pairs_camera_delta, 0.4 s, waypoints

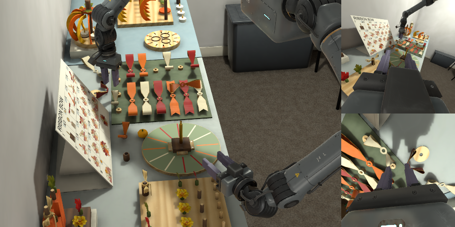R -241 -129 2151, 4 83 55, -90 -21 38, 36. L 124 136 1542, -56 -49 67, 83 -35 43, 43. Base. Camera 1255, -2 -80 -60

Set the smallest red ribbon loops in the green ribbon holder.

R: position x=-11 y=-9 z=+14 rotation rx=+0.2 ry=+22.9 rz=+17.6 | L: position x=+0 y=+0 z=+0 | base forward=+0 left=+0 turn_left=+0.0
